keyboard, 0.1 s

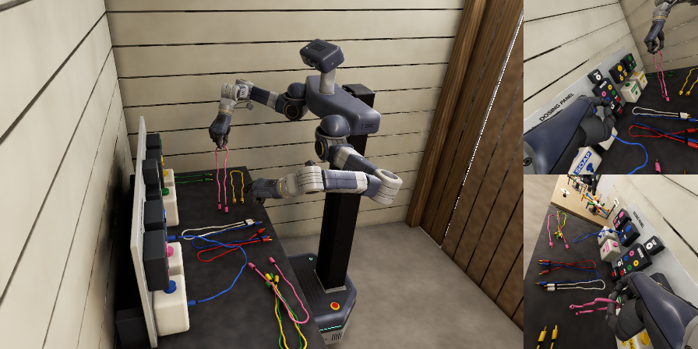R -149 702 1418, 0 100 0, -35 0 -94, 0, tips 18 44 106, 19 61 107, 6 45 63, -10 43 56, -22 42 51. L 11 679 975, -20 94 28, 87 30 -39, 0, tips 32 -78 94, 29 -110 121, 5 -40 64, -10 -38 58, -22 -38 54. Base. Camera 1014, 1 51 86, 100 -2 0

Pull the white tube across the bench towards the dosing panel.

R> d5 r6 s13 e3
